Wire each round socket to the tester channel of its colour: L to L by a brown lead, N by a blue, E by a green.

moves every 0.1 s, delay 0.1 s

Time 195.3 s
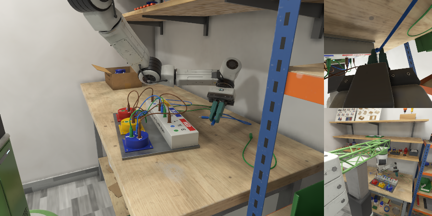C519 R547577433463570439585499447011e487537485

R461467540515514489500e476446562
R462467541515515488500e476434559
R463468542514515486500e470433551
R463474544514516483500e457447539
R463480546514517481500e444463528
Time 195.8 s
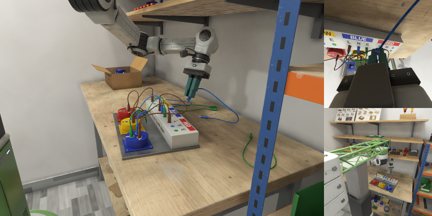C519 R525558456472592475566499425011e472509515

R463487547514518479500
R464493545514519477500e415487508
R467497540512518476500e404492496
R470498535509517477500
R472500530507516478500
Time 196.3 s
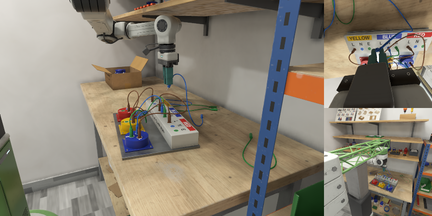C519 R506552479508600503537499407011e431497522

R474502526505516478500
R475507522504515480500
R478518518503512483500
R484529514502508487500
R491535508501505492500
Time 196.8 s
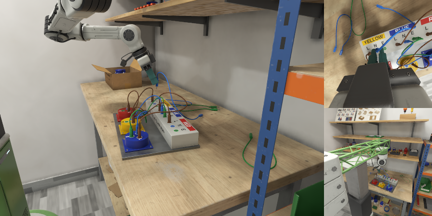C519 R493555492543590504512499401011e384495499

R496533503
R499524500
R500513500
R500505500
hold
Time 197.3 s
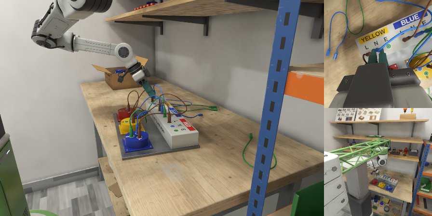C519 R490570494552586503506500400011e379500491

hold
R500503499
R499507499
R499508500
R499507500
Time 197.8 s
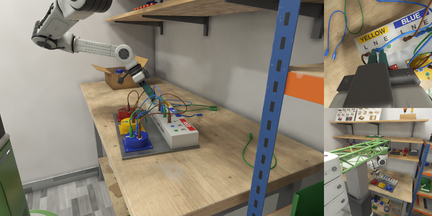C519 R490572494552586503506500400011e379501491

R500506500
R500504500
hold
R500501500500500500500
hold
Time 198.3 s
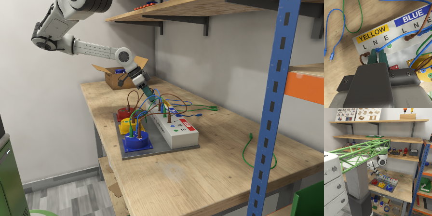C519 R490575494552585503506500400011e379503491

hold
R500506500
R500510499
R500512499
R500513499
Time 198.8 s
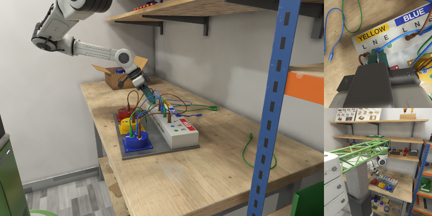C519 R490576494552585503506500400011e379503490

R500511499
hold
hold
R500504500
R500499500
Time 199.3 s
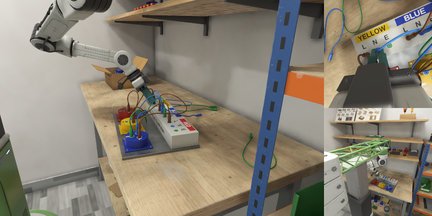C519 R490577494554584503506500400011e379504489

R500497499
hold
hold
R500497499500500500510
R500497499500500499508
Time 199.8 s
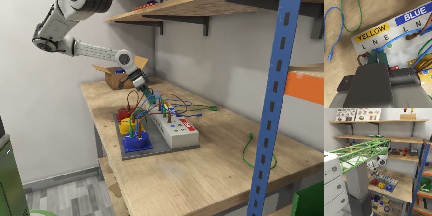C519 R490577494551586503506500400011e380504491

hold
hold
R499499500
hold
hold
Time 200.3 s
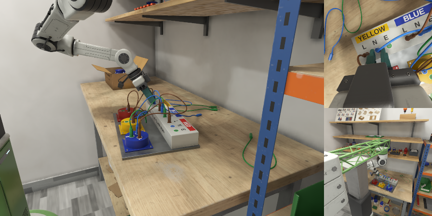C519 R490576494552585503506500400019e379504490

hold
R496495500
R493487500500500500504
R491474500
R489464499500501501509
R485459496500504502500
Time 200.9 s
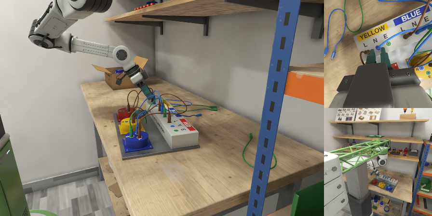C519 R488572494552585503506500400019e377499490

R479460493499509504511
R467470488500516507500
R454483483501523510500e485444488
R443495481502529512500e484450480
R438504482504532513500
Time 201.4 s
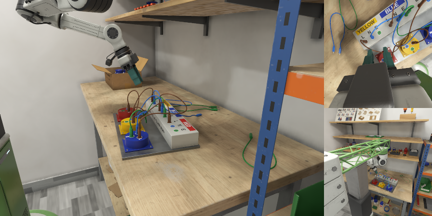C519 R472553489542590493484500401030e370472488

R436513485506532513500
R437520488507532512500
R440527493507531511500
R444533496508529510500
R451536498508526508500
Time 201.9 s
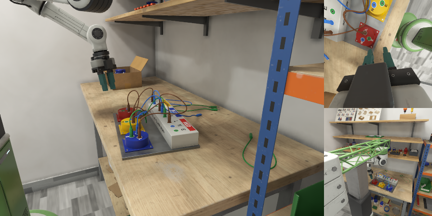C519 R439561482515598487432500427030e364456477

R459534498508522506500
R471525500506516504500
R482516500504510503500
R491508501502505502500
hold
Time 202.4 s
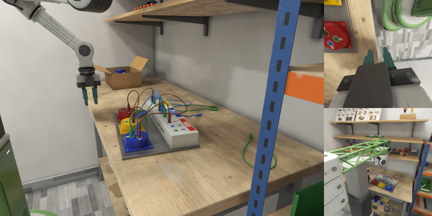C519 R420576481502600496411500455030e362458473

hold
hold
B498498500
B492494500
B484488500
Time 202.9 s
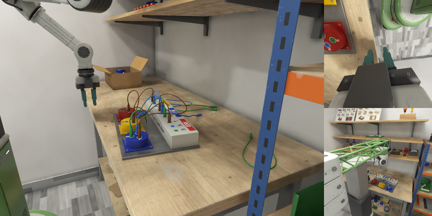C519 R419577481501600496410499456030e362459473

B476481500
B470475500
B465472501
B462470501
B461469500
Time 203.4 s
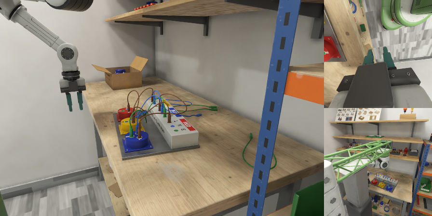C519 R407577465501600496410499456030e352459459

B462470500
B465472501
B469476501
B476481500
B484487500
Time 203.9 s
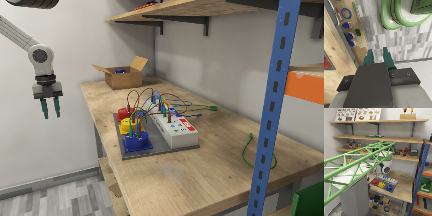C519 R393577445501600497410499456030e337459438

B492493500
hold
hold
hold
hold
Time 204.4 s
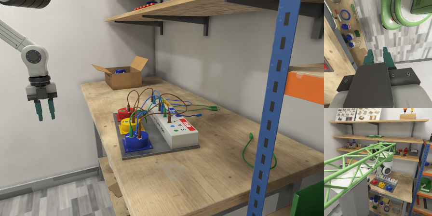C519 R391577442501600497410499456030e333459434

R502500502501496501500
R504501506502490501500
R506503510504483502500
R507504513505476504500
R509504515506470506500
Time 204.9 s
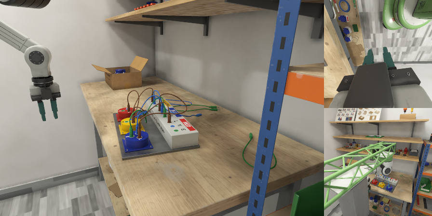C519 R393578445499600501420499440030e333463433

R509505516506467507500e500542499
R508505514506465508500
R508504512505466509500
R512500512504473509500
R518496513503482508500
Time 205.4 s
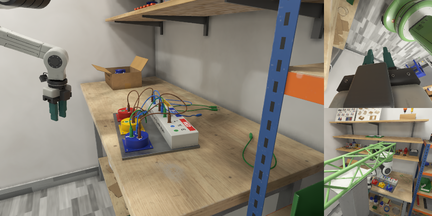C519 R397580452483598505468499405030e334483434

R528488517502497507500
R537480520502512506500
R545474524502523505500
R550471526502528505500
R553471527502529504500
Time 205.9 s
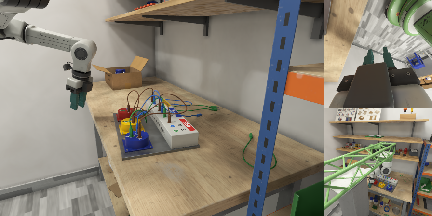C519 R416570463473595512457499410030e350489457

R554473526503529504500
R555474526503528503500
R557476525504528503500
R558480524504527502500
R560485523504527501500
